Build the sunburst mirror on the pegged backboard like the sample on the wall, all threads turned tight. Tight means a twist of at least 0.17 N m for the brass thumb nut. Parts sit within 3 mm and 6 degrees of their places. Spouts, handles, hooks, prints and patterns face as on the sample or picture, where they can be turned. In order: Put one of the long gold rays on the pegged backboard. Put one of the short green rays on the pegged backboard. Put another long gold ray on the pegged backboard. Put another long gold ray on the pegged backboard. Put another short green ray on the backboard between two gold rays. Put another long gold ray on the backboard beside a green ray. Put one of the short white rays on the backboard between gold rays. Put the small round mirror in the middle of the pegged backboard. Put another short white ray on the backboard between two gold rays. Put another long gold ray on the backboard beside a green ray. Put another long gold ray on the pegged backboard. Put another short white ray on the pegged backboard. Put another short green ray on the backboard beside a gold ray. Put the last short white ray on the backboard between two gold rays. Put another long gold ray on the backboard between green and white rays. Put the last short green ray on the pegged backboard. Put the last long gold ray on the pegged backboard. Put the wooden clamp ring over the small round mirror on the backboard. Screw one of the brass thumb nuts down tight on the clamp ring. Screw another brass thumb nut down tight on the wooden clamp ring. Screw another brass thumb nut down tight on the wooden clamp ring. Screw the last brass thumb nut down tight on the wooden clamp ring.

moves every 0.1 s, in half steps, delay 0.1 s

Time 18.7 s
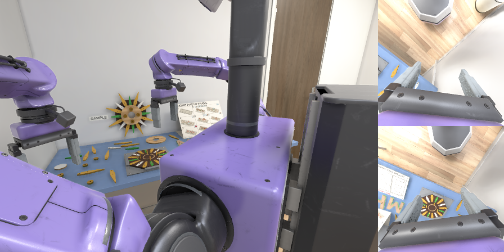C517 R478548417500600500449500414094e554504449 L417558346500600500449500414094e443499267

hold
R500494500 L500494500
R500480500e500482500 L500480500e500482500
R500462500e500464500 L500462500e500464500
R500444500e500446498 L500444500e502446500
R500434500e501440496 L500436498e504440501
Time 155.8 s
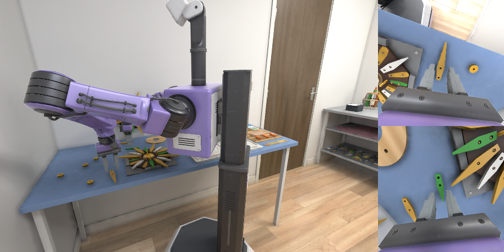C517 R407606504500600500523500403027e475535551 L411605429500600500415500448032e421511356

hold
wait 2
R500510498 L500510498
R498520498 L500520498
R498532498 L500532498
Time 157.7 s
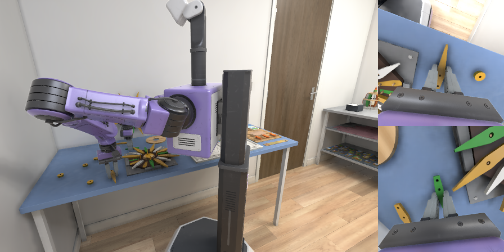C517 R407613504500600500523500403015e474538550 L411613429499600500415500448020e420515357

R500458500e503484505 L500458500
R500448500e503480505 L502448500
R500454498e505480505 L502454500
hold
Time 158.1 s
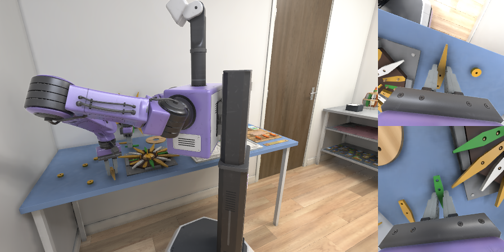C517 R407607504500600500523500403015e475535550 L411607429499600500415500448020e422512355

L500488500
hold
R500500500
hold
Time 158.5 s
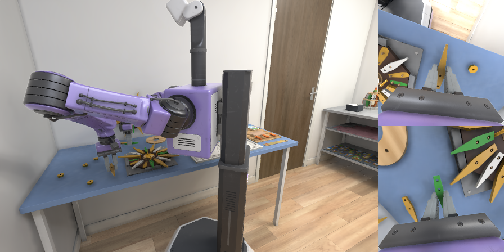C517 R407605504500600500523500403015e475535550 L411604429500600500415500448020e422511355

L500498500500502500500
L502486500500506500500
L507472504500514500500
L536468514500524500500
L566474527500534500500
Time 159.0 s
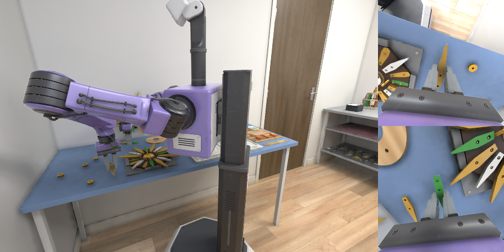C517 R407605504500600500523500403015e475534550 L411602429499600500413500452020e423510355

L593486540500540500500e492484535
L608494547500544500500e486486552
L614498549500546498500e484488562
L612502548500546498500e481490572
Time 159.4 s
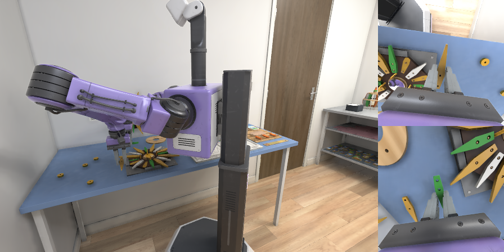C517 R407605504500600500523500403015e475535550 L428600436499600500403499475020e421507362

L599512543500544498500e481498572
L582526535500538500500e480510569
L554536523500526500500e482518551
L528538511e486520534
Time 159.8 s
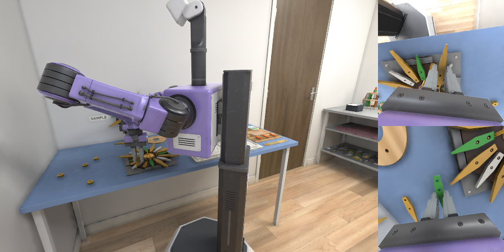C517 R407605504500600500523500403015e475534550 L441602442499600500400499495020e418507373

L509528504e491514514
L500516500e495508503
Le498504500
L500502500
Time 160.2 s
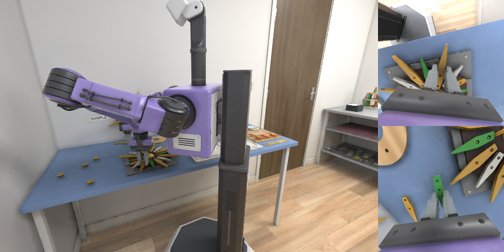C517 R407605504500600500523500403015e475534550 L443606443499600500400499499020e417509375

hold
hold
L500504500
L500508500
L500510500
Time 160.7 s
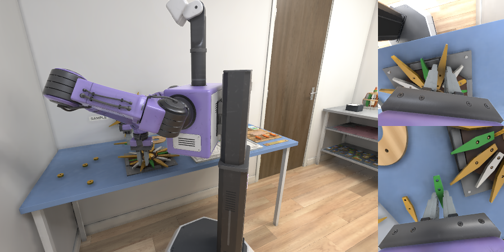C517 R407605504500600500523500403015e475534550 L443607443499600500400499499020e417509376

L500512500
L500512500
L500514498
hold
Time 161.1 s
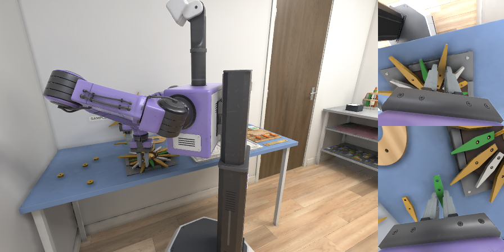C517 R407605504500600500523500403015e475534550 L443609443499600500400499499020e416510376

hold
L500502498500498500500
hold
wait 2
L500502498500500500510
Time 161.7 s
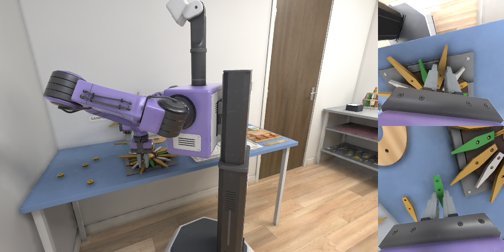C517 R407605504500600500523500403015e475534550 L443609443499600500400499498020e416511376

L500502498500500500506
hold
hold
L500490500
L500474502
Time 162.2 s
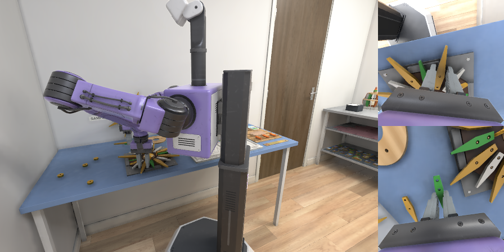C517 R407605504500600500523500403015e475534550 L443610443499600500400499498026e416511376

L494456499500494500500
L483444492500480500500
L469448483500466500500
L452464475500456498500e519482445
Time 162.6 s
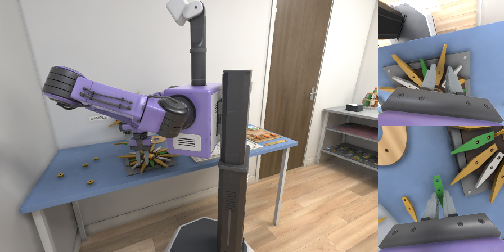C517 R407605504500600500523500403015e475534550 L441602442499600500400499490026e419505372

L442482468500452498509e515496442
L434494466500450500500e513504443
L432498464498450500500e513502452
L432498464498450500500e514504456
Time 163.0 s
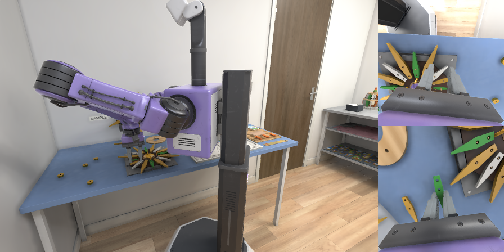C517 R407605504500600500523500403015e475535550 L433600437500600501406500467035e421505363

R500492500 L432500464500450500500e514504458
R500478498500498500500 L432500464500450502500e513504462
R506470481500496500500 L432500464500450502500e512504466
R516470450500492500500 L432500464500450500500
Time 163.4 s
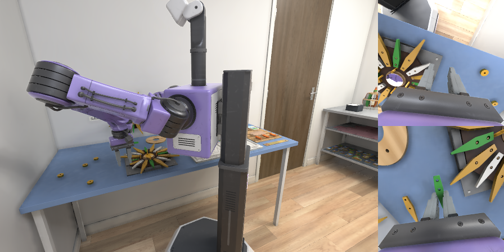C517 R407603504500600500524500403015e475533550 L422599431500600500419500442035e423506356

R526478416500490500500 L434500464500450500500
R533488391500488500500e467490464 L432500466500450500500
R536494379500488500500e466494459 L432500464500450502500
R539500376500488500500e460498450 L432500466500450500500
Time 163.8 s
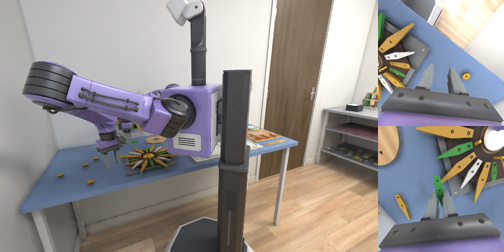C517 R411599488500600500530500404015e471531546 L409599425500600500441500419035e425506352

R539500376500488500500e460494444 L434500464498450500500
R539500374500488500500e457496437 L432498466500450500500
R537508385500488500500 L434502464500450500500
R530520404498490500500 L436506467500450502500
